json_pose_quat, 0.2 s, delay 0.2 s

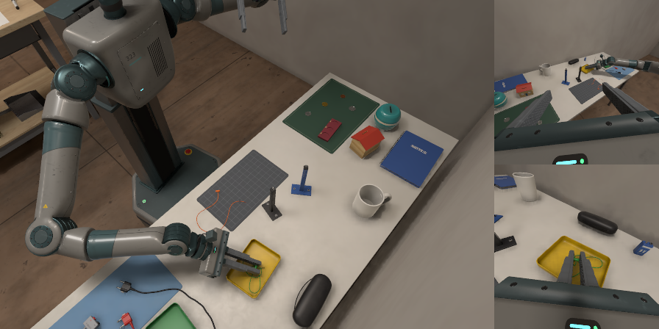R 748 -326 25, 77 32 -55, 38 -92 0, 14. L 427 265 379, 54 -70 -47, -68 -69 24, 128. Camera 907 -550 988, -33 45 -83, 84 54 -4
{"right": {"position": [0.748, -0.326, 0.025], "rotation": [0.093, -0.865, -0.170, -0.463], "gripper": 0.014}, "left": {"position": [0.427, 0.265, 0.379], "rotation": [0.287, 0.814, -0.267, 0.428], "gripper": 0.128}}

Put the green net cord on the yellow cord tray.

{"right": {"position": [0.748, -0.326, 0.024], "gripper": 0.032}}
